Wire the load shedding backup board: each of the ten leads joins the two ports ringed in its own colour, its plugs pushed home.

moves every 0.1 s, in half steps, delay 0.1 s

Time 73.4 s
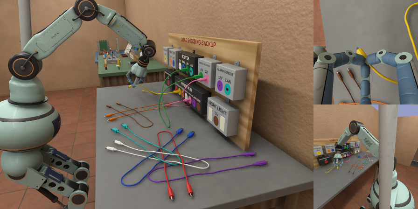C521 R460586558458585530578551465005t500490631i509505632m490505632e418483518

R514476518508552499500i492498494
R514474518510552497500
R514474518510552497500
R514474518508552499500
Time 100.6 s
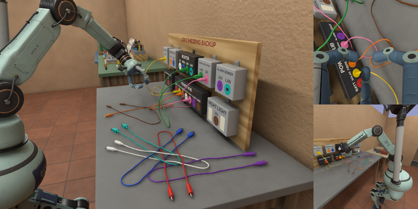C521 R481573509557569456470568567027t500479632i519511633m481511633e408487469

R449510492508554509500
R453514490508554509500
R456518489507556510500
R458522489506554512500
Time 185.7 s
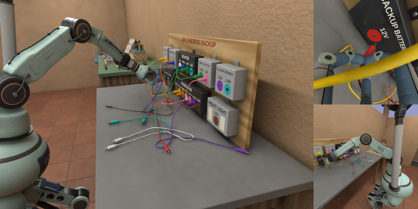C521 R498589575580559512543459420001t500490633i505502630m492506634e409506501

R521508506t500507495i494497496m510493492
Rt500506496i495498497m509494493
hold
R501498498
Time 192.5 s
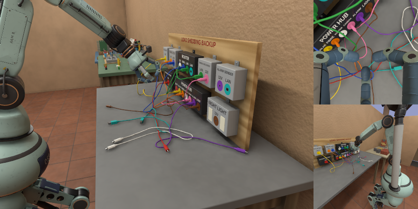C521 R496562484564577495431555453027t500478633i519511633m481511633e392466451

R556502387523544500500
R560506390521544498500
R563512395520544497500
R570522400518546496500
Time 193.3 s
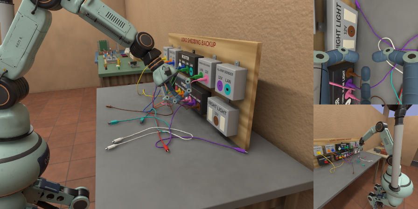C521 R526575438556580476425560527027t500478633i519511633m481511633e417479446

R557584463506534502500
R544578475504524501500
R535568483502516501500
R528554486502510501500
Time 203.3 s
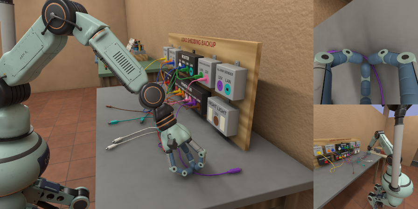C521 R524604380548582468432557546016t500483633i513508632m487507632e433495423

Ri502501500m498501500
hold
R500498500
R500494500
R500486500
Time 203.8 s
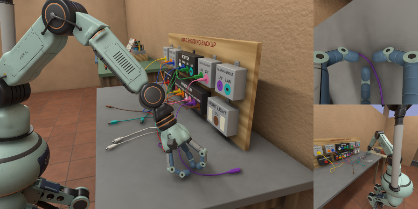C521 R524604380548582468432557546027t500478633i519511632m481510632e432495423

R500478500
R498464503
R492454504500500497500
R495456504496494492500
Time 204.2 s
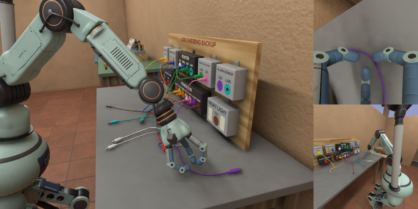C521 R524598381548582468432558545027t500478633i519511632m481510632e429491425

R504464501490486487500
R516478499489476484500
R521492498491470486500
R522496494494472488500
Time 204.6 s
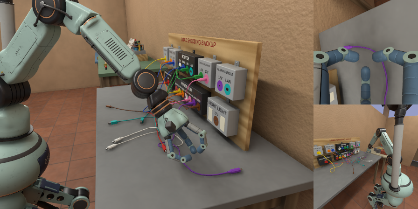C521 R525591381558576469433566535027t500478633i519511632m481510632e426488425

R519498494497474490500
R518498496499474494500
R520498493500470497500
R524498491500466497500
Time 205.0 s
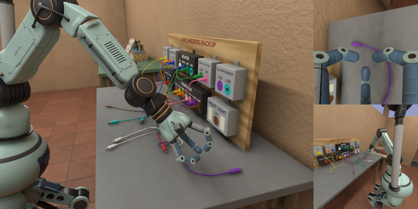C521 R530591380568570480432571519027t500478633i519511632m481510632e427489421

R530502490500464500500
R533506492502460504500
R532508494501460506500
R528508496500464507500
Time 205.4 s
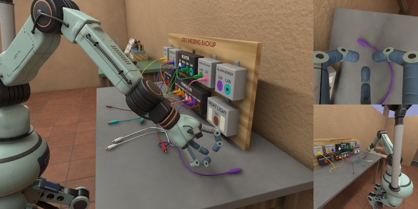C521 R537591379570571502429570498027t500478633i519511632m481510632e431497412

R526512499500470507500
R523518500498478506500
R522524501499486502500
R524524505500492500500
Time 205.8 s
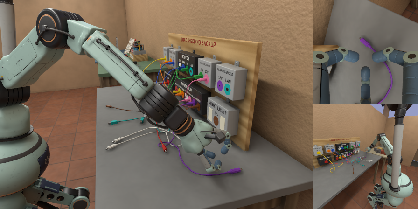C521 R542594379565575515427567484027t500478633i519511632m481510632e435504408

R516516505
R506506502
hold
hold
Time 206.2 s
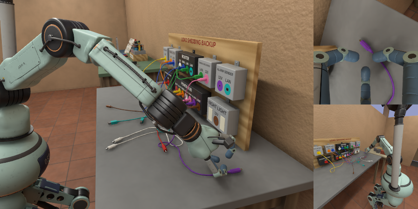C521 R545598380564575517428567481027t500478633i519511632m481510632e437509407

R516510499
R528522499501498498500
R532530501
R525530504
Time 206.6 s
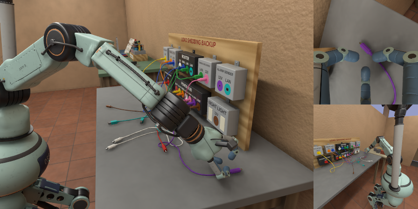C521 R548600380565574518428567481027t500478633i519511632m481510632e439513406

R515522504
R508514503
R503508502
hold
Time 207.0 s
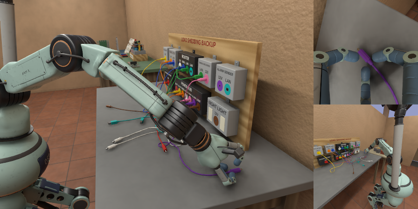C521 R552605380565574518428567481027t500478633i519511632m481510632e442520406

hold
hold
R501502498t500506500i496498500m504498500
R501504498
R498504499t500505500i496498500m504498500
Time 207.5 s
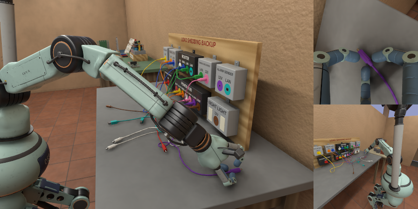C521 R552606380565574518429567481020t500483633i516509632m484509632e442520405

R500506500t500504500i496498500m504498500
Rt500504500i496498500m504498500
Rt500504500i496498500m504498500
Rt500504500i496499500m505499500
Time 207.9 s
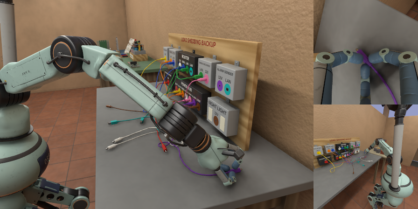C521 R552606380565574518428567481010t500488633i512506632m488506632e442520405

Rt500504500i496499500m505499500
Rt500505500i496499500m504499500
Rt500500499i498500499m501500499
Rt500501498i496498496m504498496
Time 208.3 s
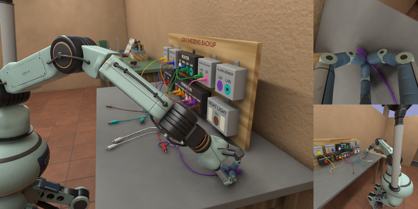C521 R552606380565574518429567481006t500491633i511505633m490505634e442520405

R500502500t500502498i495498495m506497495
R500494500t500502499i495498496m506498496
R500484500
R500472500
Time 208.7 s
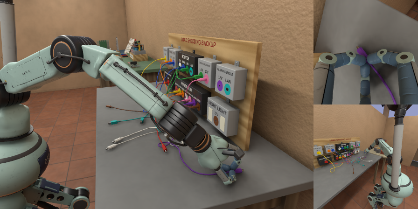C521 R552605380565574518429567481005t500491631i511505632m490505633e442520405

R500466500i496499498m504499498
R500476500t500502500i495499498
R500492500
Rt500502499m505499497
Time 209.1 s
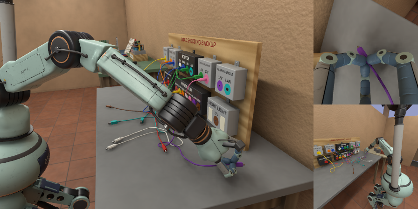C521 R552600380565574518429567481003t500492631i510505632m490504632e441517406

Ri495498497m506498497
R499496502t500502498i494497496m507497496
R497476500500500497500t500504497i491495493m510496493
R491456498t500505497i490495493m511495492
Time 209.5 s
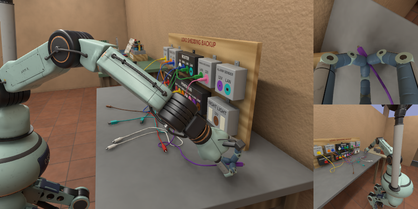C521 R552599380565574518429567481002t500493631i510505632m491504633e441517406

R471444496502500497500i489495493
R449440495506502495500
R432436501509502494500
R427436518510500493500i489495492
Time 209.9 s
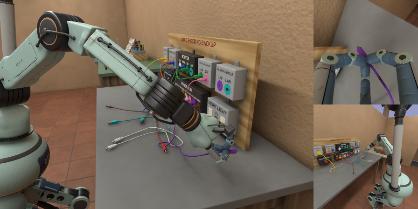C521 R544586379568571519431571484002t500494630i510504633m491504633e435505407

R432430541508500493500
R441426563505500494500
R457426581503498492500
R476428592502496491500
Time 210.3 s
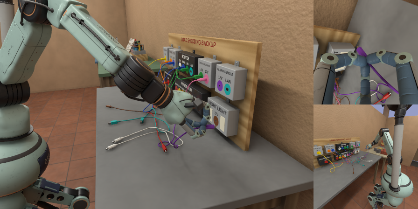C521 R530571390572565522436576487002t500494630i510504633m491504633e422487414

R497434598500496490500
R509442602500498490500
R514454602499498492500
R517466595498498493500
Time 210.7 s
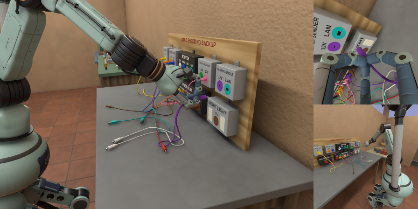C521 R530556414577559523442580486002t500494630i510504633m491504633e411475429

R527484578499498494500
R536498559499498494500
R540508537
R534510518500496497500
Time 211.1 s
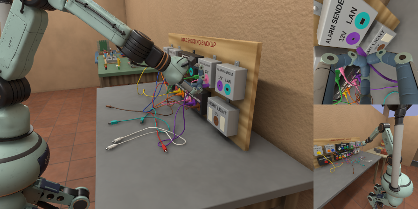C521 R538554428579557523445582484002t500494630i510504633m491504633e414476433

R521508506
hold
hold
hold
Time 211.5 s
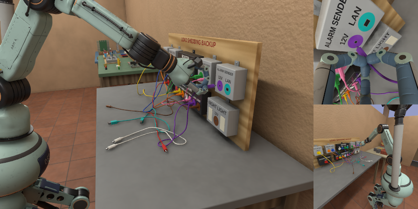C521 R540555428579556524446583483002t500494630i510504633m491504633e416478432

hold
R503500500
R510500503500504507500
R519500504498508513500
R519498504
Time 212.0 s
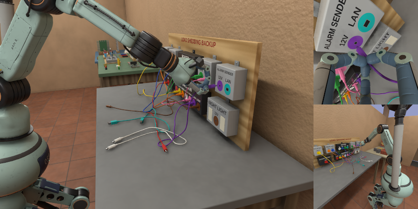C521 R542555429577559522443581484002t500494630i510504633m491504633e417478433

R513500502
R510500503
R512500504
R514500505
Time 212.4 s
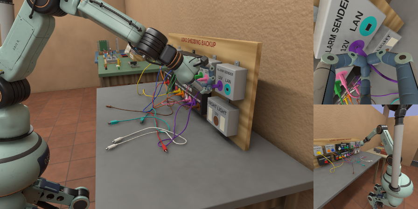C521 R544555429576561521441579484001t500494630i510505633m491505633e419480433

R515500504
R516500505
R518500506
R521500506
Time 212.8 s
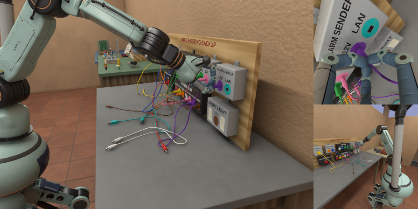C521 R546555430576561521441579484002t500496629i510506633m491506633e420481433

R522502507
hold
hold
R507502500
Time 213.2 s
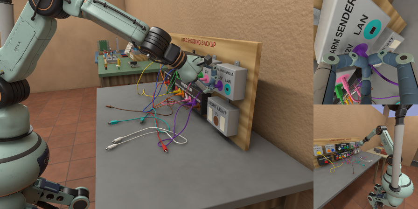C521 R547555430576561521441579484002t500496629i510507633m491507632e421482433

R500502500t500498501i494495495m506495495
R498502499t500489503i502500498m498500498
R496500499t500484504i508504500m492504500
R492494497t500485504i509506501m490506501
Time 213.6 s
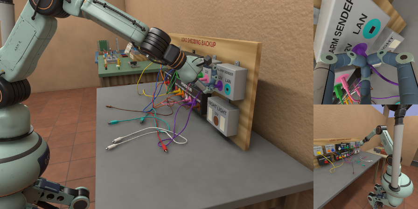C521 R547555430577561521441579484010t500487631i512506631m489506631e420481433

R488490496t500491501
R484482495t500497500m496502500
R482470497m499500500
R481458496498500499500
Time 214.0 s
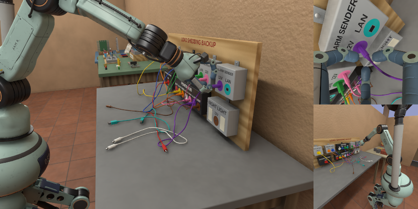C521 R543551429577561521441579484027t500478633i519511633m481511632e417478433

R478452496496498495500
R471466499490484497500
R466484499483468500500
R462504501479458502500
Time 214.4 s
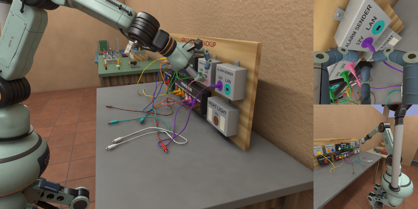C521 R538544429576561524445579475027t500478633i519511633m481510633e412475434

R459516505479452502500
R458522506479448502500
R458526506479448502500
R458526506480448500500
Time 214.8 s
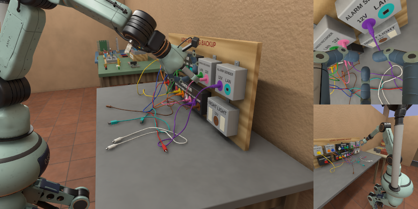C521 R527548430562567541462571441027t500478633i519511633m481510633e411475431

R457526508482446501500
R457526508483446500500
R457526508483446500500
R457526508481446498500
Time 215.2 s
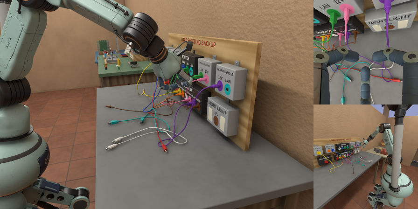C521 R519553432546572552487563423027t500478633i519511633m481510633e413476429

R457526508481446498500
R457528508483446500500
R460530507483448500500
R462530507483446500500
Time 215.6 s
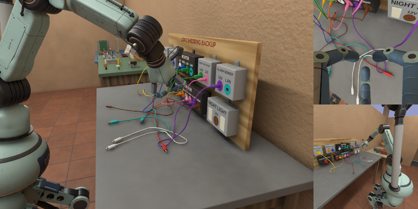C521 R508559434525579555521552417027t500478633i519511633m481510633e416478428

R461528509483446500500
R460528507483446502500
R461526506483446502500
R464526505484446501500
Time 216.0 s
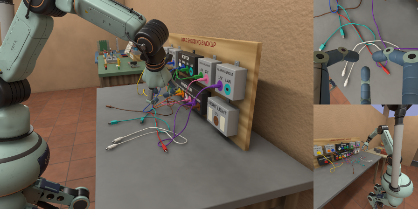C521 R498566436500587549557540428027t500478633i519511633m481510633e419481429

R461526506486446502500
R461524506486446505500
R461524506486446505500
R461524509486446505500
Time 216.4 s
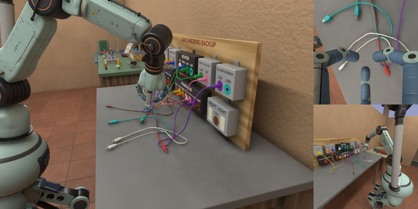C521 R489572436480591536581535454027t500478633i519511633m481510633e421482432

R461524509487444508500
R464526508487444508500
R465526507487446508500
R466526509488446509500
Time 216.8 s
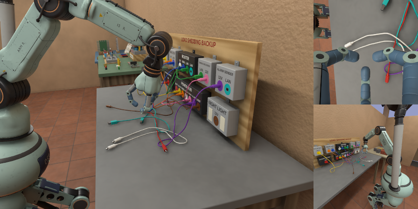C521 R480578438465592515592537487027t500478633i519511633m481510633e423483437

R467526511488446509500
R468526509487446510500
R471526509487446510500
R476526509488448509500
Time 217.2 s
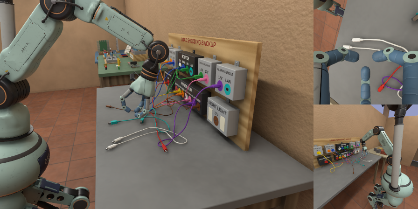C521 R473584439457590490587544521027t500478633i519511633m481510633e423484443

R476526509488446509500
R477528508489450512500
R480528507489454512500
R482530504492460511500
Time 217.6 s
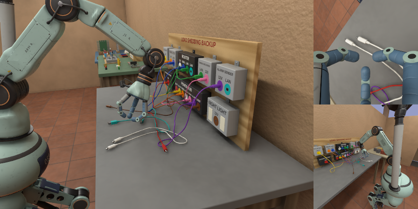C521 R468589440458585469572552546027t500478633i519511633m481510633e423485448

R481530498493468512500
R480534493494482511500
R482534487496494509500
R490520490498500506500
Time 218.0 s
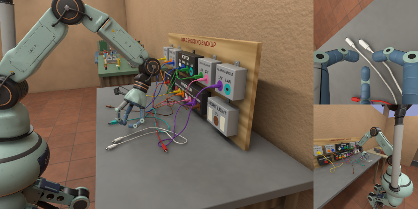C521 R464596438457579456556561556027t500478633i519511633m481510633e426488452

hold
hold
R485506496500500500500
R472512491
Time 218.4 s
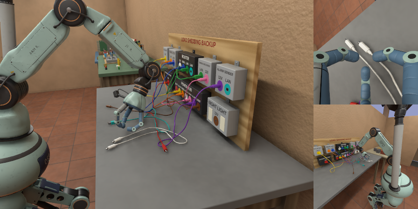C521 R462598437456579457556562556027t500478633i519511633m481510633e426489452

R474522488
R484528488
R492526491
R495518494
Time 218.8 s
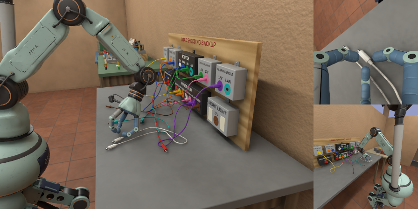C521 R458602435456579457556562555027t500478633i519511633m481510633e426489452

R497510498
R496508502
R498508503
R498506503
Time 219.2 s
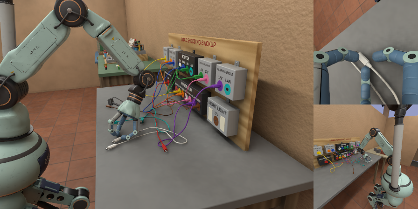C521 R457605435456579457556562556027t500478633i519511633m481510633e428490452

R499504502m501501500
hold
Rm502502500
hold
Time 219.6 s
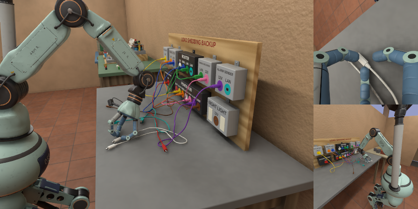C521 R457605435457579456556561555027t500478633i519511633m480509633e428490452

Rt500505500i495497500m506500500
R501504498m505499500
R502506497t500505500m505499500
R502506497t500504500i495497500m505499500
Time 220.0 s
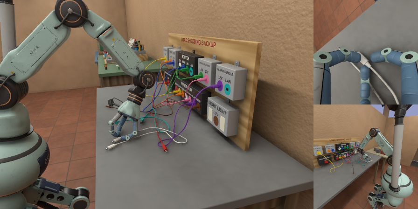C521 R458606435457579456556561555020t500483633i515509633m483508633e428490452

R501506496t500504500i495497500m505499500
Rt500504500i495497499m505499500
Rt500504500i495497499m505499500
Rt500505500i495497500m505499500
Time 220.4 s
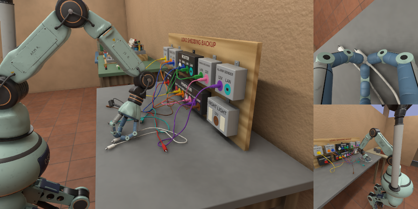C521 R458606435457579456556561556009t500487633i510506633m487506633e428490452

Rt500505500i496498500m505499500
Rt500502499i497498498m504499498
Rt500504498i494497495m507497496
Rm508497495
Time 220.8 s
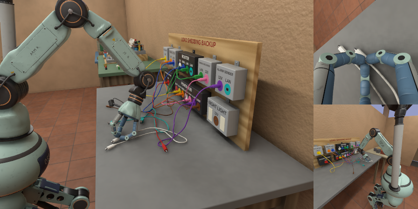C521 R458606435457579456556561556005t500491632i509504634m488505634e428490452

R498504499i493497495
R498498499
R498488499
R498474499
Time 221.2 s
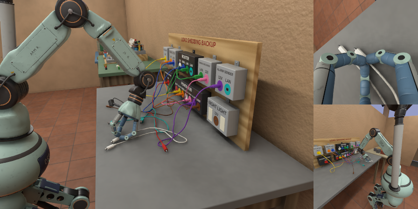C521 R458605435457579456556561556002t500493631i508504633m489504633e428490452

R500466500
R500476500
R500492500
hold
